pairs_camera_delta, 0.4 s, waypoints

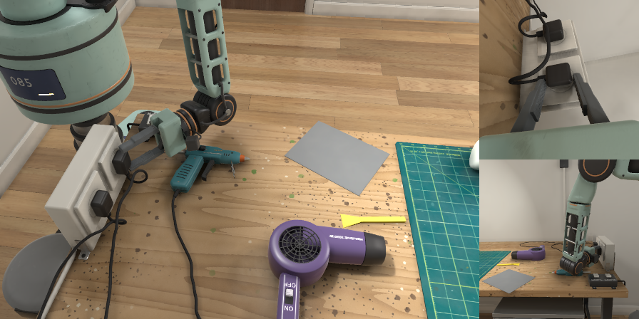R -226 0 745, -74 52 -43, -5 -67 -74, 43. Camera 629, -2 -68 -74

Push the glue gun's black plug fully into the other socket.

position x=+8 y=-6 z=+3 rotation rx=+0.0 ry=-0.3 rz=-0.3 grip=+12
